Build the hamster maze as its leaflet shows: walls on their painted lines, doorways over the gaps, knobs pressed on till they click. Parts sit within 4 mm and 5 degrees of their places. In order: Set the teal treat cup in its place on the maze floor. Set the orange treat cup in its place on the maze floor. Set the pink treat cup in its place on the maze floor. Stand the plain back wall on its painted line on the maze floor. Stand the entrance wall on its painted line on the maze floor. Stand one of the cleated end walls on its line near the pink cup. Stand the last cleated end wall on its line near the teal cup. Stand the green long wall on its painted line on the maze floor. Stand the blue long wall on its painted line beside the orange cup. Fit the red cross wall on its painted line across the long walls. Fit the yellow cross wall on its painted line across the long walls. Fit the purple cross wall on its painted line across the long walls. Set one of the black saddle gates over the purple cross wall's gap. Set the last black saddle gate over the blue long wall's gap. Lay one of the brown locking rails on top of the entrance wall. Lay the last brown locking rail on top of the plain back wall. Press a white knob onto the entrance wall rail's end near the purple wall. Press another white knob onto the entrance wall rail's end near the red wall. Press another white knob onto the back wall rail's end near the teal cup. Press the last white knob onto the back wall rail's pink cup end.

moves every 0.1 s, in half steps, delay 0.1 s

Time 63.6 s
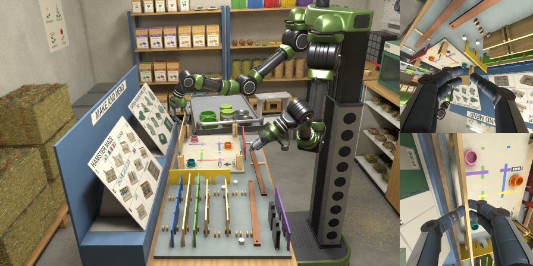C524 R471667659517599498599483497000t500492644i512508646m488508646e559628689 L550650544453573550433508426013t500515646i512486646m488485647e620665585

R503516503m500471481
R503516503
R504514502
R504508502
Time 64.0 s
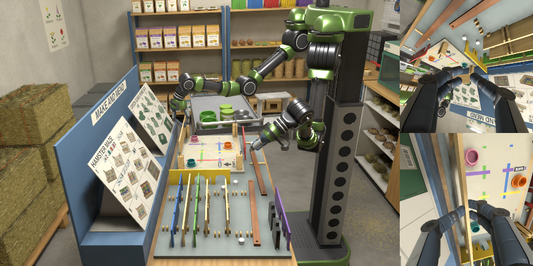C524 R471671659517599498599483497000t500492644i512508646m488508646e559629690 L550650544454573550433508426013t500515646i512486646m488485647e620665585

hold
hold
R501498501
hold
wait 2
